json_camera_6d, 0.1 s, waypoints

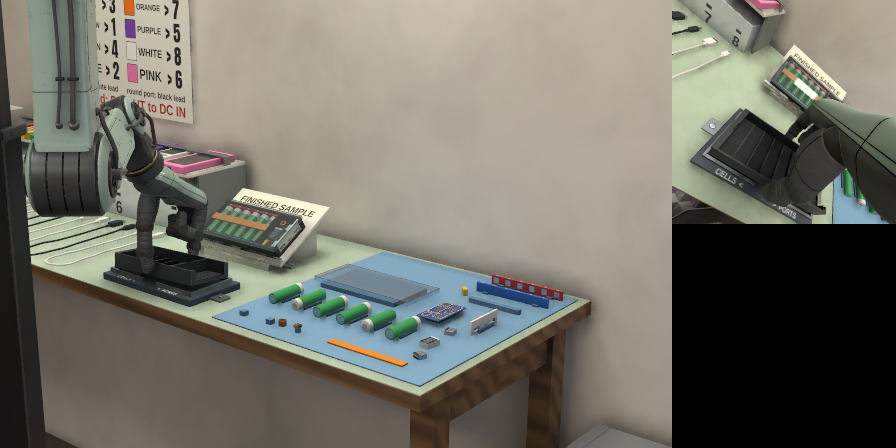R -272 54 1803, -3 98 20, 65 -14 74, 50, tips 19 10 149, 19 104 150, 8 54 76, -14 52 68. Camera 596, 0 -96 -28
{"arm": {"position": [-0.272, 0.054, 1.803], "rotation": [-0.757, -0.152, 0.636, 0.653, -0.136, 0.745], "gripper": 0.050, "thumb": [0.019, 0.010, 0.149], "index": [0.019, 0.104, 0.150], "middle": [0.008, 0.054, 0.076], "ring": [-0.014, 0.052, 0.068]}}

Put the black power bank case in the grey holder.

{"arm": {"position": [-0.272, 0.059, 1.804], "rotation": [-0.756, -0.177, 0.630, 0.654, -0.204, 0.728], "gripper": 0.035, "thumb": [0.021, 0.036, 0.146], "index": [0.022, 0.077, 0.148], "middle": [0.008, 0.053, 0.076], "ring": [-0.014, 0.052, 0.068]}}
